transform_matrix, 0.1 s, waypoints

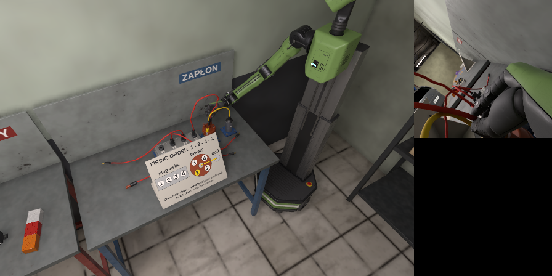R 535 -393 185, 81 57 -10, 58 -82 -3, 4, tips 16 34 126, 24 52 126, 6 55 126, -10 40 63. Base. Camera 1348 534 1348, -43 -51 -75, -76 65 -1
matrix: 0.097 0.575 0.812 0.535 0.034 -0.818 0.575 -0.393 0.995 -0.028 -0.099 0.185; gripper: 0.004; thumb: 0.016 0.034 0.126; index: 0.024 0.052 0.126; middle: 0.006 0.055 0.126; ring: -0.010 0.040 0.063
base: 0.000 0.000 0.000

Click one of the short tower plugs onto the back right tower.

matrix: 0.097 0.572 0.814 0.535 0.034 -0.820 0.572 -0.393 0.995 -0.028 -0.099 0.185; gripper: 0.000; thumb: 0.016 0.049 0.121; index: 0.022 0.044 0.123; middle: 0.006 0.049 0.123; ring: -0.010 0.040 0.061
